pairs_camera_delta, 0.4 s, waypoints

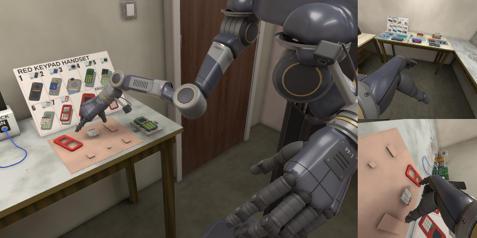R -357 24 1048, -33 58 75, -76 32 -57, 72, tips 15 -12 123, 15 105 124, 6 44 74, -10 41 66, -21 39 59. L 96 102 354, -62 50 60, 44 -40 80, 96, tips 15 12 123, 21 -106 124, 4 -106 125, -13 -107 122, -28 -104 102. Base. Camera 1401, -1 -87 -49

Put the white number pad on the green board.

R: position x=+1 y=+7 z=+4 grip=-24 thumb thumb_x=+0 thumb_y=+16 thumb_z=+1 index index_x=+0 index_y=-21 index_z=+2 middle middle_x=+0 middle_y=+0 middle_z=-1 ring ring_x=+0 ring_y=+0 ring_z=+0 little little_x=+0 little_y=-1 little_z=-1 | L: position x=+0 y=+0 z=+0 | base forward=+0 left=+0 turn_left=+0.0
